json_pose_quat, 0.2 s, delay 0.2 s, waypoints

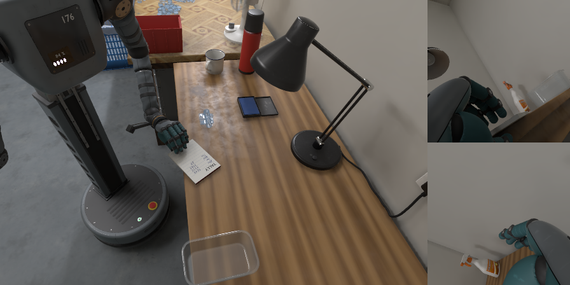R 389 -322 334, 70 71 8, 71 -68 -17, 96, tips 15 -12 123, 21 106 124, 4 106 125, -13 107 122, -28 104 102. L 327 104 6, 87 -30 -40, -38 13 -91, 22, tips 15 -29 124, 21 -65 125, 4 -66 125, -12 -65 122, -27 -68 109. Camera 703 -243 652, -35 54 -76, 81 59 4
{"right": {"position": [0.389, -0.322, 0.334], "rotation": [0.343, -0.645, -0.205, -0.652], "gripper": 0.096, "thumb": [0.015, -0.012, 0.123], "index": [0.021, 0.106, 0.124], "middle": [0.004, 0.106, 0.125], "ring": [-0.013, 0.107, 0.122], "little": [-0.028, 0.104, 0.102]}, "left": {"position": [0.327, 0.104, 0.006], "rotation": [0.317, -0.487, 0.682, -0.444], "gripper": 0.022, "thumb": [0.015, -0.029, 0.124], "index": [0.021, -0.065, 0.125], "middle": [0.004, -0.066, 0.125], "ring": [-0.012, -0.065, 0.122], "little": [-0.027, -0.068, 0.109]}}

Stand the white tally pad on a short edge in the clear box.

{"right": {"rotation": [0.342, -0.644, -0.206, -0.652]}, "left": {"position": [0.331, 0.106, 0.006], "rotation": [0.317, -0.487, 0.682, -0.443], "gripper": 0.009, "thumb": [0.015, -0.036, 0.124], "index": [0.021, -0.057, 0.125], "middle": [0.004, -0.059, 0.125], "ring": [-0.012, -0.057, 0.122], "little": [-0.027, -0.060, 0.109]}}
